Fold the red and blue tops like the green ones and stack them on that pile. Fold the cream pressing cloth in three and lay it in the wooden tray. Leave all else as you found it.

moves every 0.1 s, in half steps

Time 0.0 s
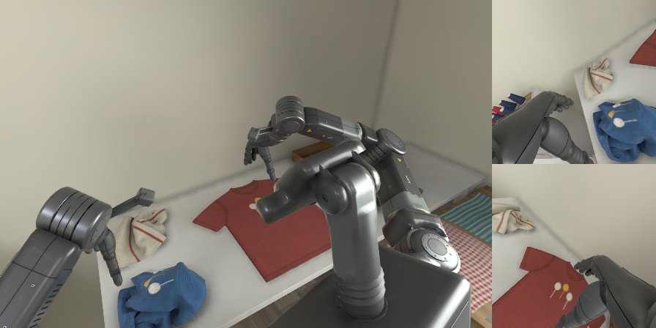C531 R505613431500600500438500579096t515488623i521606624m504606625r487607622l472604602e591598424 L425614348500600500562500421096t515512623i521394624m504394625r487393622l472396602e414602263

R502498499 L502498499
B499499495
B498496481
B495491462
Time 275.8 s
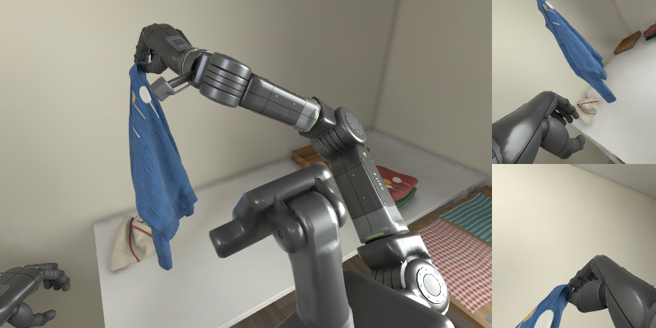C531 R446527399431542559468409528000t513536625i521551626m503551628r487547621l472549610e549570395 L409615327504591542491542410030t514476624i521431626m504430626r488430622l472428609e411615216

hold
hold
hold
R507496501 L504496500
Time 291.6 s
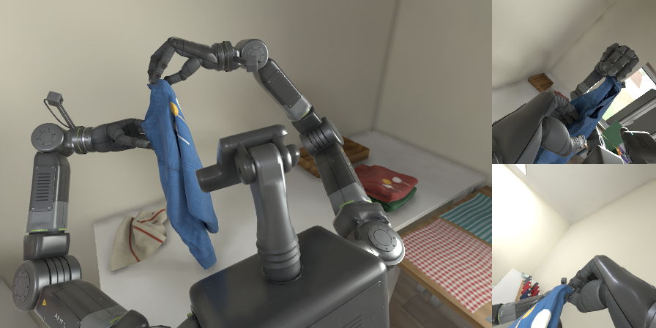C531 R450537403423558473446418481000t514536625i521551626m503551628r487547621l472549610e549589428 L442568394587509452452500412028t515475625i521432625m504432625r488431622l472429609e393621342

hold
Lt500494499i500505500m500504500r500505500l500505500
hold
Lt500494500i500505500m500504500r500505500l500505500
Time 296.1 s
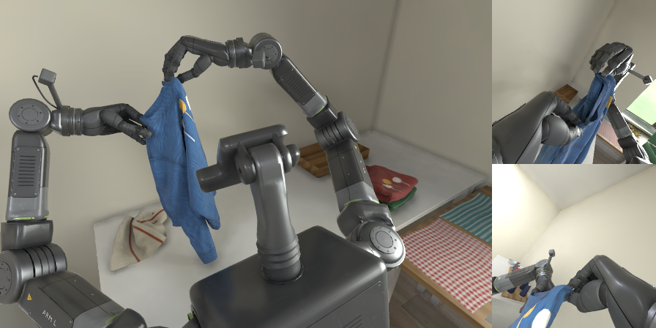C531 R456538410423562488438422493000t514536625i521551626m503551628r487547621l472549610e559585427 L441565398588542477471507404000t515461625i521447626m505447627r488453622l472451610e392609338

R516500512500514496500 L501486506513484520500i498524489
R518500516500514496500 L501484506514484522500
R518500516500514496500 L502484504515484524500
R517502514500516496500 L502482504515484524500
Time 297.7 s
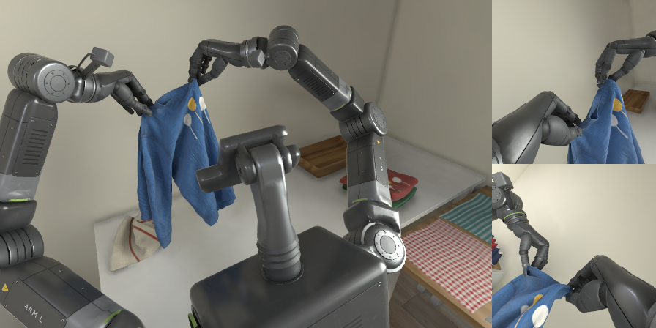C531 R467543424433572518432430522000t514536625i521551626m503551628r487547621l472549610e574577422 L440554407541583538502540409000t515461625i521446627m503447626r488453622l472451610e393589331

R510504510500514496500 L508484507516484521500
R509504509500514496500 L507484508513484520500
R509504509500514496500 L507484508513486520500
R509504509501512497500 L506486506512486518500
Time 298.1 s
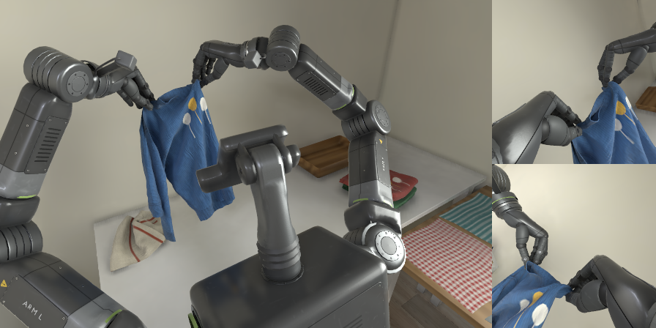C531 R469544426437574524432432528000t514536625i521551626m503551628r487547621l472549610e575576421 L440552410525584549505549413000t515461625i521446627m503447626r488453622l472451610e394585330

R507504510501512497500 L506488506512488518500
R507504508500510496500 L506488506511488517500
R506504506500510496500 L506488506510488515500
R506502506500510496500 L507488505510490515500
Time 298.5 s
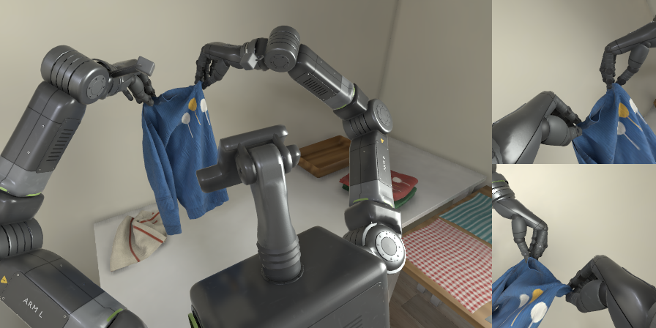C531 R470546428440575528433434533000t514536625i521551626m503551628r487547621l472549610e575575420 L441550412512582556506556417000t515461625i521446627m503447626r488453622l472451610e395582330

R505502504501510497500 L507488505510490515500
R505502504499510498500 L507490505509490513500
R505504504499508498500 L505488504509490513500
R505502504499508498500 L505490504509490513500
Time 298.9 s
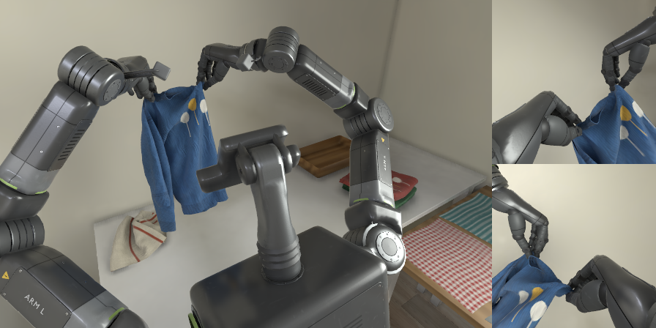C531 R470547430443576531434435537000t514536625i521551626m503551628r487547621l472549610e575574420 L441548413500579562506562421000t515461625i521446627m503447626r488453622l472451610e397580330

R505502504501508497500 L505490504508492511500
L504492503505496509500
L502494499502498504500
L501498497
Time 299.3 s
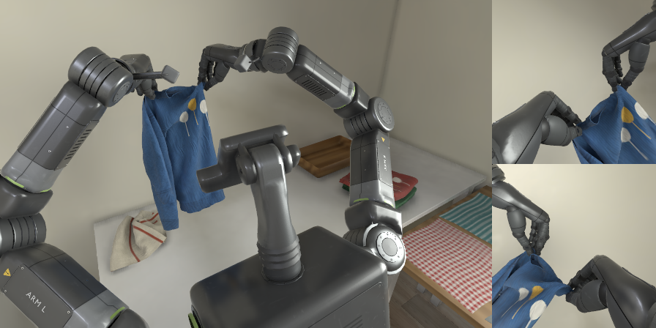C531 R471547431445576533434435539000t514536625i521551626m503551628r487547621l472549610e575573419 L442547414495577564506564423000t515461625i521446627m503447626r488453622l472451610e398579331

hold
hold
hold
hold
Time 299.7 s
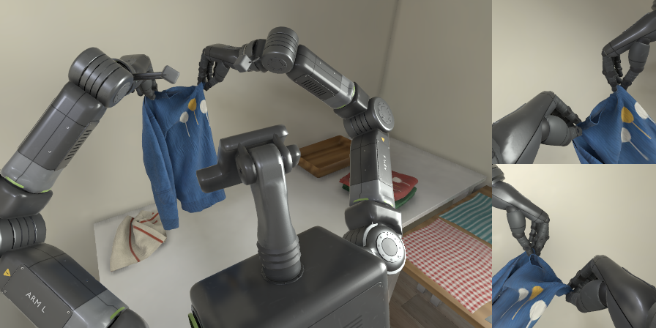C531 R471547431445576533434436539000t514536625i521551626m503551628r487547621l472549610e575573419 L442547414495577564506564423000t515461625i521446627m503447626r488453622l472451610e398579331

hold
hold
hold
hold
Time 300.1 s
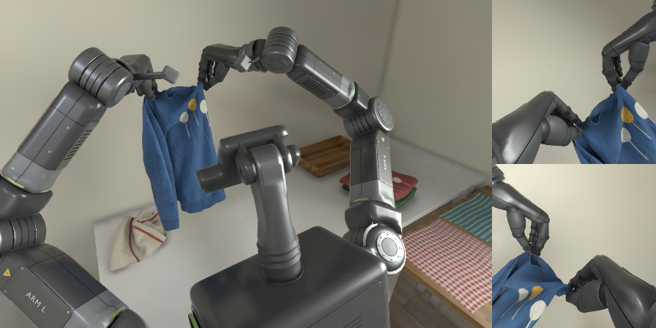C531 R471547431445576533434435539000t514536625i521551626m503551628r487547621l472549610e575573419 L442547414495577564506564423000t515461625i521446627m503447626r488453622l472451610e398579331

hold
hold
hold
hold
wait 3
